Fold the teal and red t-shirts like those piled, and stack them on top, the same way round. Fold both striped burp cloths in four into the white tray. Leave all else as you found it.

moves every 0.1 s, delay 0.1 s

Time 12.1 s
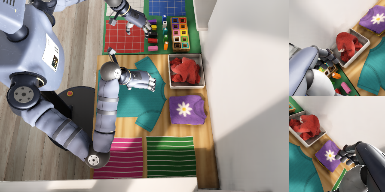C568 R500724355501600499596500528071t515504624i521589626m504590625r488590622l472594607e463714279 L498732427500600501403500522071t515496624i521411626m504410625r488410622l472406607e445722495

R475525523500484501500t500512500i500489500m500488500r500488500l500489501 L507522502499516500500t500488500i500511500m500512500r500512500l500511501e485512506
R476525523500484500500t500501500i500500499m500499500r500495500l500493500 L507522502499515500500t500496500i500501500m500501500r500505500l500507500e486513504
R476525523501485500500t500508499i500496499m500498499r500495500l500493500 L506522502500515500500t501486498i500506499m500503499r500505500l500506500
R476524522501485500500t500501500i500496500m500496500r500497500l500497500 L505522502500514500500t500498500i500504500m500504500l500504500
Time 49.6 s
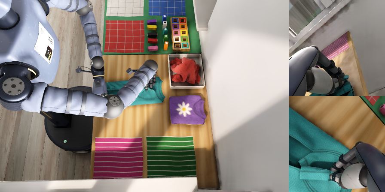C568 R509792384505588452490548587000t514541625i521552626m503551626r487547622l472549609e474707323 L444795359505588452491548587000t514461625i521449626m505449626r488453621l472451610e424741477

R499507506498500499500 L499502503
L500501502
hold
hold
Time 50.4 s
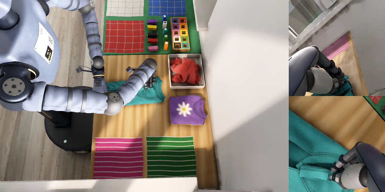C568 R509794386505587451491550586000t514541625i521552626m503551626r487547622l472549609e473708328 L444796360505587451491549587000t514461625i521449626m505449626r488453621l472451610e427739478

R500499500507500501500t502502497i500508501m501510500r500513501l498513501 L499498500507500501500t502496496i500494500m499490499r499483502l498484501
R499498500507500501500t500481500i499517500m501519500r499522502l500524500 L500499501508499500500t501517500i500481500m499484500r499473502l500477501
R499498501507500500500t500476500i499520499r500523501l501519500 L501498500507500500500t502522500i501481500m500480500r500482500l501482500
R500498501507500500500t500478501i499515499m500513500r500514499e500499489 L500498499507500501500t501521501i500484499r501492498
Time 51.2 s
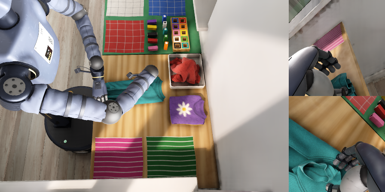C568 R509793387503595470490531595040t515519624i521574625m504574626r488575622l472576609e472710319 L444794361503595470491531595041t515481624i521426625m504426625r488426621l472424610e416746473

R500499501
L500499500
hold
R500500500
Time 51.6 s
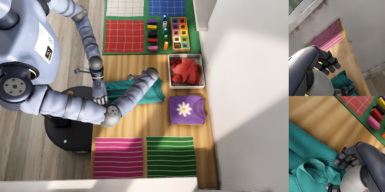C568 R509793387502597474490526596040t515519624i521574625m504574626r488575622l472576609e472711317 L444794361503597474490526596041t515481624i521426625m504426625r488425621l472424610e416747471

hold
hold
hold
hold
R499500497507500500500t500497500i500503500m500503500r500503500l500503500 L500496500502500501500t500492500i500507500m500507500r500507500l500506500
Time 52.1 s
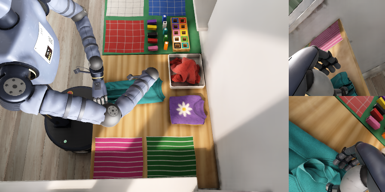C568 R509793387502597474490526596040t515519624i521574625m504574626r488575622l472576609e472711317 L444794361503597474490526596041t515481624i521426625m504426625r488425621l472424610e416747471

R499499493513500501500 L501491501504500501500t500496500i500501500m500501500r500505500l500505500
R499500491515500501500 L501489501505500500500t501487497i500506499m500503499r500505500l500505500
R499500492515500501500 L501490501505500500500t500496500i500505500m500505500r500504500l500504500
R499500494513500501500 L501492503504500500500i500504501m500504501r500504500l500504500
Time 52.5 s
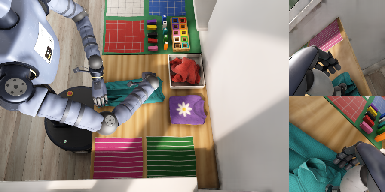C568 R508793385501600492489508599045t515516624i521577625m504577626r488578622l472579609e469714309 L444791361502598480490521597027t516471623i521431625m504429625r488431621l472429610e417747470

R500500496512500501500 L501492504504500500500i500503501m500504501
R500501498512500502500 L500494504504500501500t500496499i500503499m500502499
R499502498512500502500 L500496503503500501500t501483495i500510497m500505498
R499502498512500501500 L500498504503500500500t500499500i500502500m500501500
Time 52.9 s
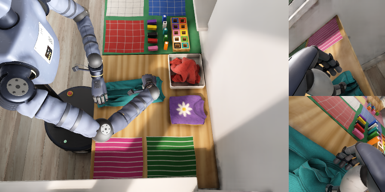C568 R508793385498599510489490599045t515516624i521577625m504577626r488578622l472579609e464720304 L445788363501599485490515598019t516469623i521436625m504435625r488435621l472433610e419747470

R499502498511501501500 L501498505504500500500t500496499i500504499m500502500
R499502498508501501500 L501498506503500500500t499508503i500496501m500499501
R499502499506500500500 L500499507503500500500
R499501502 L500500509503500500500
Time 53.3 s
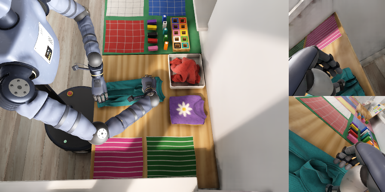C568 R508794384497597524490476596045t515516624i521577625m504577626r488578622l472579609e459725302 L445787365501599490490510599015t515467624i521438625m504436625r488435621l472433610e420746470

R498501505 L500499509503500501500
R499500510e504498505 L500499509502500501500t500501500
R499500513 L500499510502500500500
R499500514 L500500510502500500500
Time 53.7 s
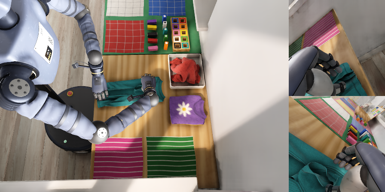C568 R507794387498597526490474596045t515516624i521577625m504577626r488578622l472579609e459726303 L445787370500600494490506599019t515470624i521436625m504436625r488435621l472433610e420745472

R498500515 L501500510503500500500
R498500516 L500500510503500500500
R498500516 L500499510503500500500
R498500514 L500499510
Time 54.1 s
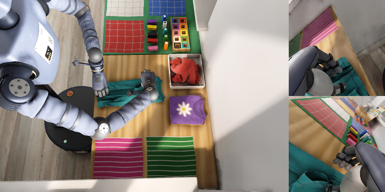C568 R507794394497597526490474596045t515516624i521577625m504577626r488578622l472579609e460726307 L445787374501600498490503599020t515470624i521436625m504436625r488435621l472433610e420744475

R499500514 L501500509502500501500
R499500515 L500501508503500501500
R499500515 L500501507504500500500
R499500514 L500501507503500500500
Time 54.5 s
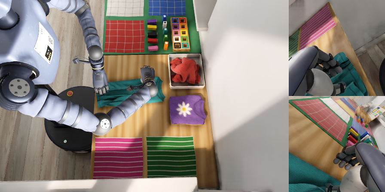C568 R506794400497597526490474596045t515516624i521577625m504577626r488578622l472579609e461727312 L445787378500600501490499599020t515470624i521436625m504436625r488435621l472433610e421743477

R499500512 L500502508503500500500
R499500511 L500503508503500500500
R499500508 L500504507503500501500
R498498506 L500504507503500501500
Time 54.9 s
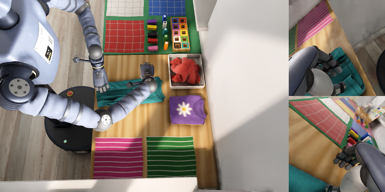C568 R505794405498597526490474596045t515516624i521577625m504577626r488578622l472579609e461727316 L445788382500600506490494599020t515470624i521436625m504436625r488435621l472433610e421742478

R499495504499500500500e505494500 L500504507503500500500
R499490503498500500500 L500505507503500500500
R499487503498500500500 L500505507504500500500
R498486502497500500500 L500506507504500500500
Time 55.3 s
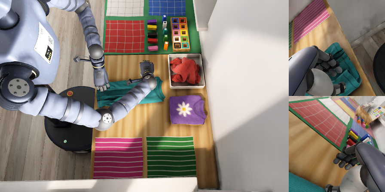C568 R505792407498597524490476597045t515516624i521577625m504577626r488578622l472579609e463725316 L445790385499599510490490599020t515470624i521436625m504436625r488435621l472433610e421741479

R498485501497500500500 L501505506503500500500
R499490500 L501504504
L500501501
hold
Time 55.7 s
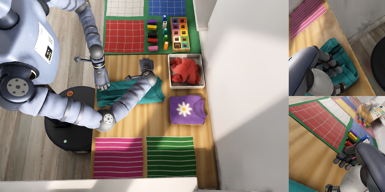C568 R504787407498598521490479597045t515516624i521577625m504577626r488578622l472579609e465722314 L445792387499599514490486598020t515470624i521436625m504436625r488435621l472433610e421741480

hold
R498496484t500505500i500496500m500495500r500496500l500496500 L500500501
R496493468t500506500i500495500r500490500l500495500 L500501503
R494493461500501500500i500495500m500494500r500495500l500495500e494494461 L500501503
R491494463t500504500i500495500m500494500r500495500l500495500e492493463 L500501502
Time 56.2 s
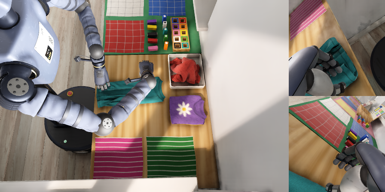C568 R504785401498598521490479597038t515520624i521574625m504573626r488574622l472576609e464721307 L445792388499599514490486599020t515470624i521436625m504436625r488435621l472433610e421741480

R490494466500501500500t500504500i500495500r500497500l500495500 L500501503
R489495469t500504500 L501501504
R488496471500501501500m500498499 L500501504
R487497472t500507498i500496499m500498499 L500501503
